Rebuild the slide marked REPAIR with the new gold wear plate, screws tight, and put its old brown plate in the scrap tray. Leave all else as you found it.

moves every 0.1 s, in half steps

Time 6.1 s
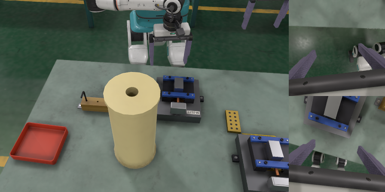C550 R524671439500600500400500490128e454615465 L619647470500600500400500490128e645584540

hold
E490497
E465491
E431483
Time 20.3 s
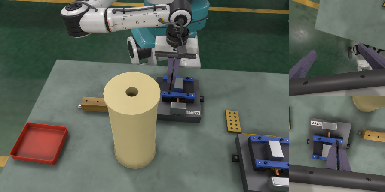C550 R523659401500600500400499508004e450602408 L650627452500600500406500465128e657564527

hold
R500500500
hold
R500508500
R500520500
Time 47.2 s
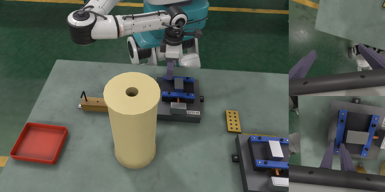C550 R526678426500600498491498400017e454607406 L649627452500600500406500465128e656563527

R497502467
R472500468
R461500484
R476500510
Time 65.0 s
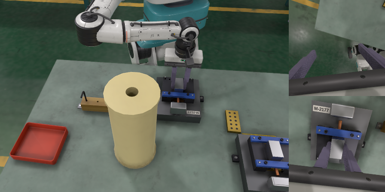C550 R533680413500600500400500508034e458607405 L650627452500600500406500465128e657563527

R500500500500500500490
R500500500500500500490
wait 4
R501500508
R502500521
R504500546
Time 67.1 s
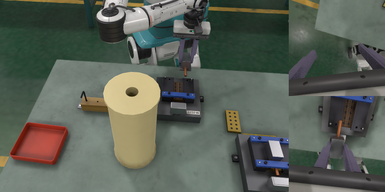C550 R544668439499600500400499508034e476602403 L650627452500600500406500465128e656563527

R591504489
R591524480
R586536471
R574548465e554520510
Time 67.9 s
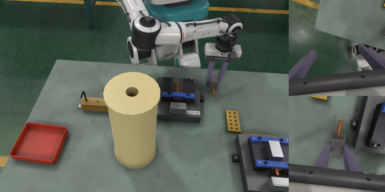C550 R572687428500600500400500508034e500611406 L650627452500600500406500465128e656563527

R502534495e501516502
R500522500e498512501
R500512500e503506501
hold
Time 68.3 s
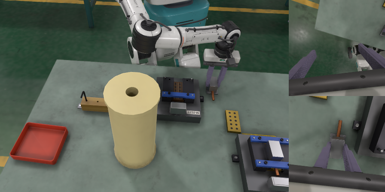C550 R572692427500600500400500508034e501614407 L650627452500600500406500465128e656564527

hold
R498498501
hold
R498502501500500500512
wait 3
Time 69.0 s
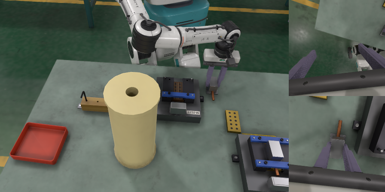C550 R572692427500600500400500508043e500614407 L650627452500600500406500465128e656564527

hold
hold
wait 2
R500484500
R500468500
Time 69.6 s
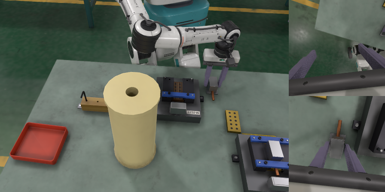C550 R572691428500600500400500508046e500614407 L650627452500600500406500465128e656564527

R500456500
R497450497500496500469
R478450488500474500500
R455452475500448500500
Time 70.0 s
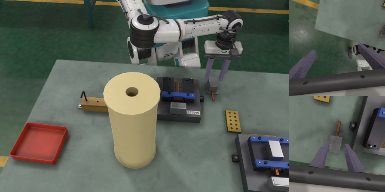C550 R571682427500600500400500504046e497609405 L650627452500600500406500465128e656564527

R434460466500434500500e431470485
R421470461501428502500
R416476459501426502500
R413480458501424502500
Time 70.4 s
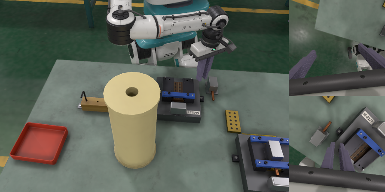C550 R553673418501600500414501448015e479604403 L650627452500600500406500465128e656564527

R413482456501424502500
R415484455499424503500
R415488455498424501500e416490517
R418492458500426500500
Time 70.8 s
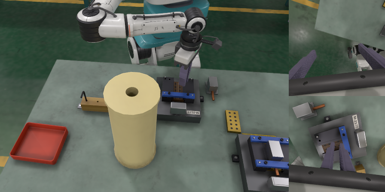C550 R534669408501600500457500410015e458603405 L650627452500600500406500465128e657563527

R433506467501438502500
R454522478501454502500
R478530489499474503500
R494534496
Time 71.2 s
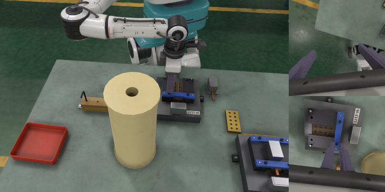C550 R523673403500600500491500400015e448605409 L650627452500600500406500465128e657563527

R500532500
R500524500500500500500
R500512500
R500504500
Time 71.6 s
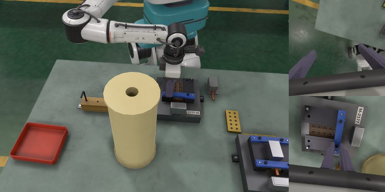C550 R523678403500600500492500400015e448607409 L650627452500600500406500465128e657563527

hold
hold
R484500487
R473500481
R483500507
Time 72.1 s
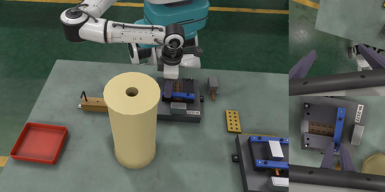C550 R522678402500600501493501400016e446607410 L650627452500600500407500465128e657563527

R506500530
R532500530
R547500515e546494481
R534500488
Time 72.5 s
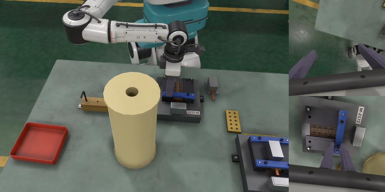C550 R525678404499600498491498400017e451607408 L649627452500600500406500465128e656563527

R502502467
R467502468
R451500486
R467502509
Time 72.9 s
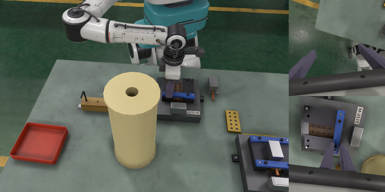C550 R522678402500600502493502400016e447607409 L650627453500600499407500464128e656564527

R499502530
R533502532
R547500515
R532500489
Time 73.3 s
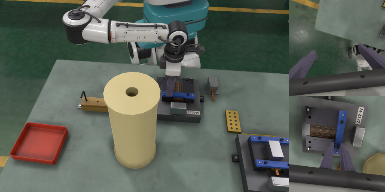C550 R525678404499600498491498400017e450607408 L649627452500600500406500465128e656564527

R502502467
R469500467
R453500485
R463500509e467492514
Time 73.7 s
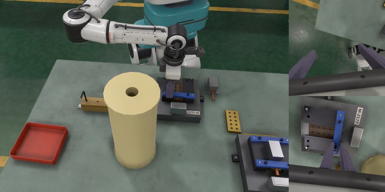C550 R523678402500600502493502400017e447608409 L650627453500600500407500464128e657564527

R498502531e500492500
R533502532
R549500514
R532500489
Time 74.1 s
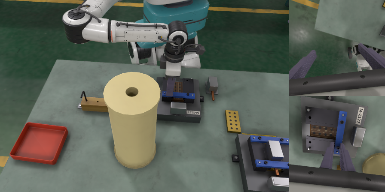C550 R525678404499600498491498400016e451607408 L650627452500600500406500465128e656563527

R497500467
R467500466
R453500485
R471500510
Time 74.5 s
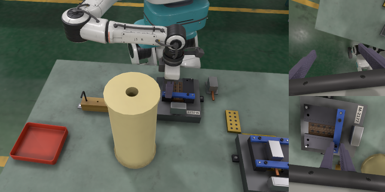C550 R521678402500600502493502400017e447607409 L650627453500600500407500465128e657563527

R505500533
R533500532
R545500514
R528500489e526496489
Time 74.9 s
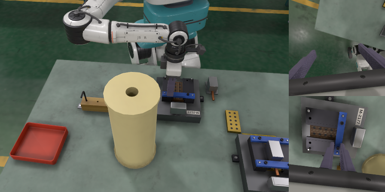C550 R525678404499600498491498400017e451607408 L650627452500600500406500465128e656563527

R497500467e500496500
R467500466e472498511
R455500486e457498517
R471500510e470496512
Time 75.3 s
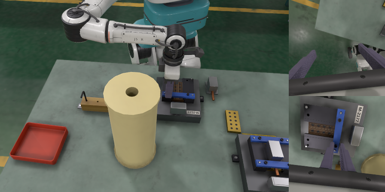C550 R521678402500600502493502400017e447607409 L650627453500600500406500465128e657563527

R500500530
R518500517
R521500494
R511500491
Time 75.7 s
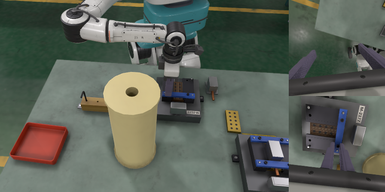C550 R522678404500600500492500400015e448607409 L650627452500600500406500465128e656563527

hold
hold
hold
R532498498
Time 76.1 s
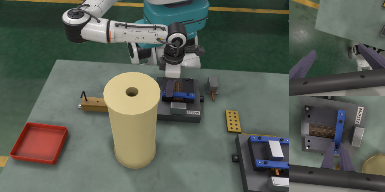C550 R523678403500600500492500400015e449607409 L650627452500600500406500465128e656563527

R563498496
R578498494
R575498493
R550502495
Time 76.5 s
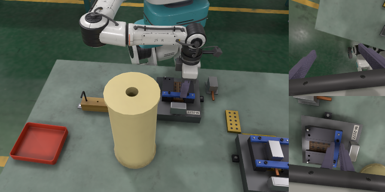C550 R538678402499600500492500400015e464607404 L650627452500600500406500465128e657563527

R517504495
R488502486
R475500480e474494504
R483500507e484492502
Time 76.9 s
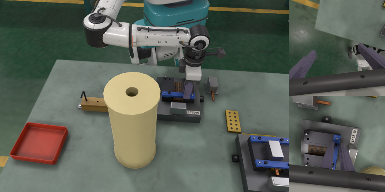C550 R539678401500600501493501400016e464608404 L650627452500600500406500465128e657563527

R504500531
R530500531
R547500513
R534500488
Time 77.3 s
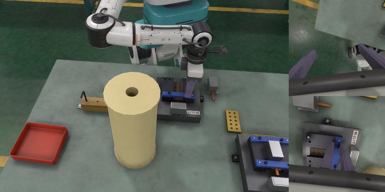C550 R543678402499600498491498400016e468607403 L649627452500600500406500465128e656564527

R502502467
R467502468
R448502484
R463502509
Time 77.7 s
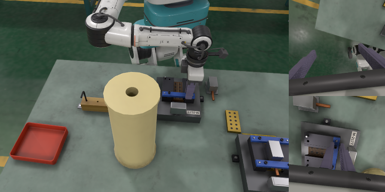C550 R540678401500600502493502400017e465608404 L650627453500600499407500464128e657564527

R496502532
R532502530
R547500513e549494493
R536500487
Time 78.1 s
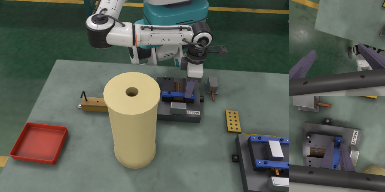C550 R543678402499600498491498400016e468607403 L649627452500600500406500465128e656564527

R502502467
R468502470
R451500486
R461500510
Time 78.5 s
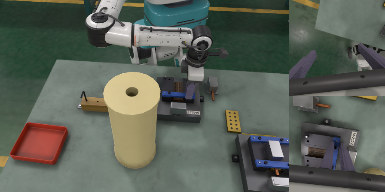C550 R540678401500600502493502400016e465608404 L650627453500600500407500464128e657564527

R496502532
R530502531
R547500513
R534500488
